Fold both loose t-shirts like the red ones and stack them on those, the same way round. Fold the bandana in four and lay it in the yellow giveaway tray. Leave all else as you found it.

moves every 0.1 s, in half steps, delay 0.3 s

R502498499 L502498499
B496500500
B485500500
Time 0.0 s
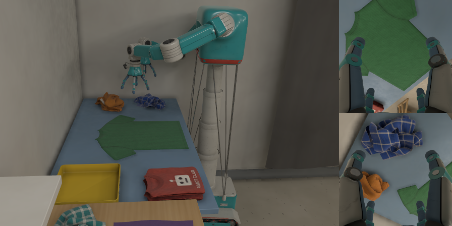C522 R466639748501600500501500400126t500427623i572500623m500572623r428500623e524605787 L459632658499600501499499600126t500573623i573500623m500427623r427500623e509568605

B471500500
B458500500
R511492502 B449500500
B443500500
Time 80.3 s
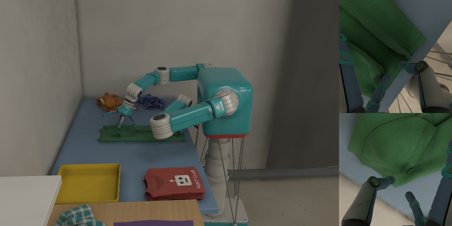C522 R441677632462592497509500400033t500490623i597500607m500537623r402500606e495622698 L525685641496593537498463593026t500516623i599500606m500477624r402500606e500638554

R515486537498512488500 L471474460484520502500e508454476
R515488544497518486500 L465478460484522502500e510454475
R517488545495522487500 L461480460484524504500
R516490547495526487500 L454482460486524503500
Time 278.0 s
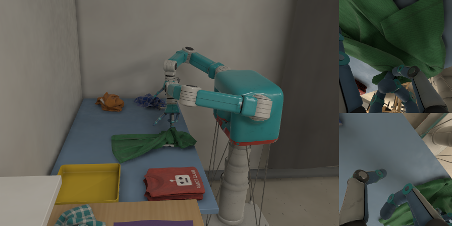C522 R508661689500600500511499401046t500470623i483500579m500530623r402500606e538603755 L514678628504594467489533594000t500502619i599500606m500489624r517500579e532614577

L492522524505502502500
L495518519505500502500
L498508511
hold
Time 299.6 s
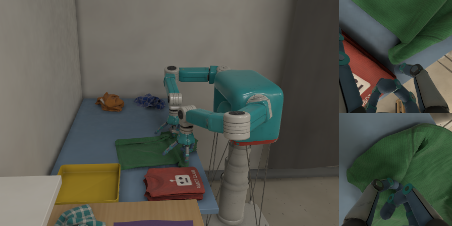C522 R516692633500600499511499401000t500499619i483500579m500508622r402500606e512623704 L528678554500600500489500599028t500506620i599500606m500465623r517500579e569611496

R479474495500500504500 L459490499499500503500
R465478492499500509500 L447498501498500505500
R447480486498500511500 L434500502497500510500
R433480481498500516500 L424502504498500511500
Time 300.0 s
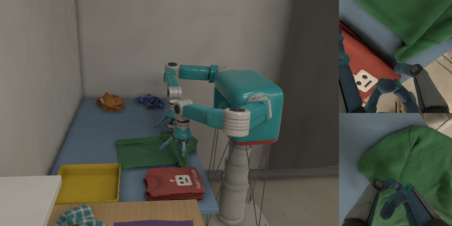C522 R515683632500600500511500401000t500499619i483500579m500508622r402500606e512618704 L523672553500600500488500599028t500506620i599500606m500465623r517500579e567609497

R420482475497500520500 L417502507497500514500
R410486473498500522500 L411504509495500515500
R406490472497500525500 L411504509493500516500
R408492474497500525500e501498470 L415504507496500517500
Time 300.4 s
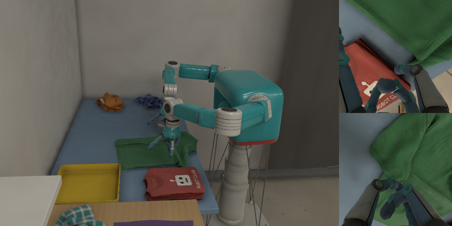C522 R503679630492600499511499401000t500499619i483500579m500508622r402500606e512616702 L509672554494600499488501599028t500506620i599500606m500465623r517500579e560611502

R413494476498500522500e502498467 L421506507498500516500e465508537
R420496477497500520500e502504467 L431508505496500512500
R429504478498500516500e504508466 L438510505496500512500
R434512479498500516500e504518466 L443520503497500510500
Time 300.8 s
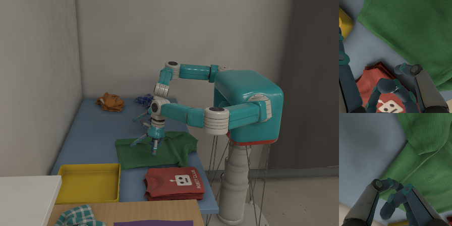C522 R480677623473596497511500401000t500499619i483500579m500508622r402500606e512615694 L487674556482598495488503599028t500506620i599500606m500465623r517500579e549615512

R436516478498500516500e506524466 L449522501497500510500
R439522481499500513500e507526458 L453526501497500510500
R444520483498500511500 L458524503497502510500
R451522485498500511500 L464528501498500507500
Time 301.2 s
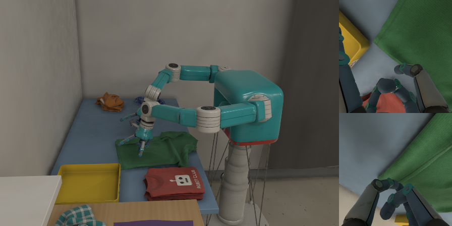C522 R465678619463593495511500401000t500499619i483500579m500508622r402500606e512617688 L474677556476597493488504599028t500506620i599500606m500465623r517500579e545617517

R456524485498500511500 L468524502498500507500
R460524486499500509500 L473522502
R465518488499500509500 L478520500500500504500
R472516489498500507500 L483516500500500504500
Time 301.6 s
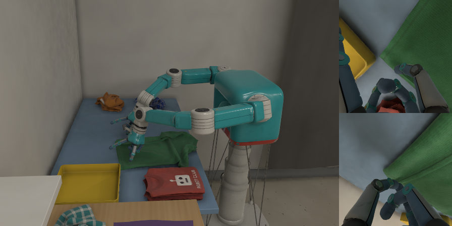C522 R452684615455589494512500401000t500499619i483500579m500508622r402500606e514623679 L464683557470595492487505599028t500506620i599500606m500465623r517500579e541621523

R485508495 L492508501
L498500501
hold
hold
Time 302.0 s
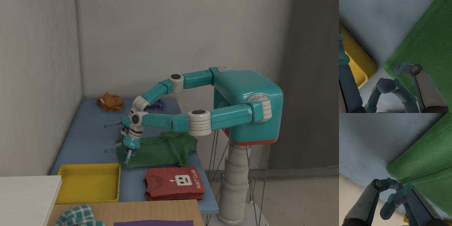C522 R444689612449586494512499401000t500499619i483500579m500508622r402500606e518629669 L459689557467594491488505599028t500506620i599500606m500465623r517500579e539625528

Rt500495501m500507500
hold
Rm500507500
Rm500507499
Rm500508500
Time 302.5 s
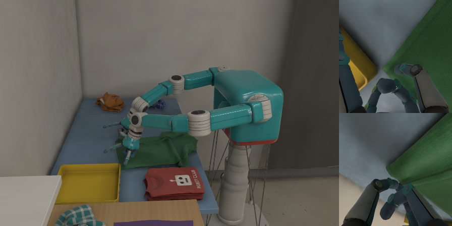C522 R444689612449586493512499401000t500496620i483500579m500510622r402500606e518629669 L459689557467594491488505599028t500506620i599500606m500465623r517500579e539625528

Rm500509501
Rm500510501
Rm500511501
Rm500511501
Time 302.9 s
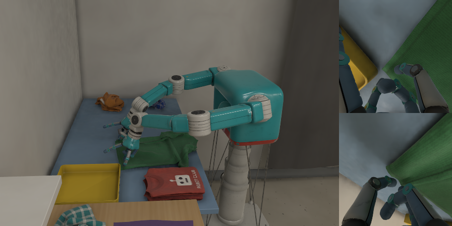C522 R444689612449586493512499401011t500494620i483500579m500519622r402500606e518629669 L459689557467594491488505599028t500506620i599500606m500465623r517500579e539625528

Rm500511501
Rm500511500
hold
R502498499m500504500
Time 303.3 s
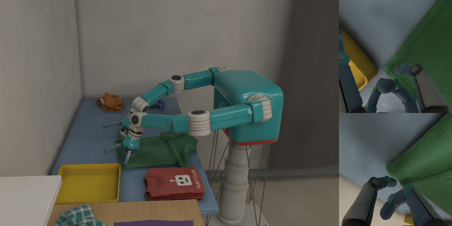C522 R444689612449586493512499401024t500494620i483500579m500531623r402500606e518629669 L459689557467594491488505599028t500506620i599500606m500465623r517500579e539625528

R501500497496498500500 L502500499
R501502497491498499500 L501506497498500501500
R501506497487498501500 L501512497
R500510496487496499500 L502514499
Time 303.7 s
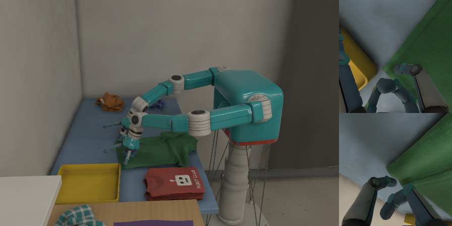C522 R444689612449586493512499401032t500494620i483500579m500539623r402500606e518629669 L459689557467594491487505599028t500506620i599500606m500465623r517500579e539625528

R501516497491496499500 L502516499
R502518499 L502516499
R502520499498500501500 L502514499
R502518499 L502510499
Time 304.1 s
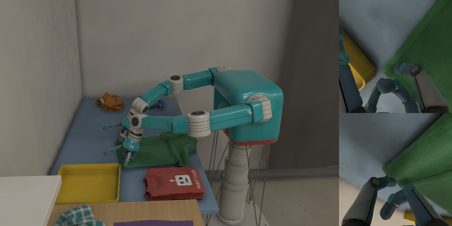C522 R444692611450585484514490401032t500494620i483500579m500540623r402500606e517632673 L458692556467594490487506599028t500506620i599500606m500465623r517500579e539627528

R502510499
hold
L500502500m500501501
hold
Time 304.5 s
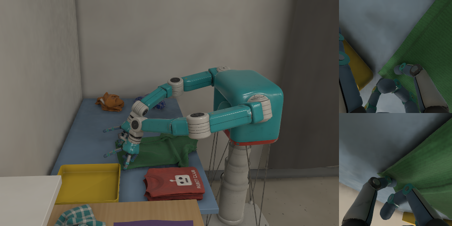C522 R443695611450585483514489402032t500494620i483500579m500540623r402500606e518634672 L458695556466594491488506599028t500506620i599500606m500465623r517500579e539628528

hold
Lt500494498m500504500
L502502499500500500500m500507502
hold
